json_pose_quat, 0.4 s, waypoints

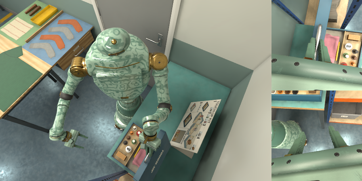R 433 -311 169, 20 58 -79, 95 -32 1, 60. L 547 142 377, 61 -7 -79, -55 -76 -36, 10. Base. Camera 598 119 1288, -44 -3 -90, 6 100 -6
{"right": {"position": [0.433, -0.311, 0.169], "rotation": [0.186, -0.768, -0.552, -0.265], "gripper": 0.060}, "left": {"position": [0.547, 0.142, 0.377], "rotation": [0.080, -0.882, 0.339, -0.316], "gripper": 0.010}, "base": [0.000, 0.000, 0.000]}

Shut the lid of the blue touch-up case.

{"right": {"position": [0.434, -0.312, 0.168]}, "left": {"position": [0.508, 0.083, 0.351], "rotation": [0.092, -0.879, 0.341, -0.322], "gripper": 0.007}}
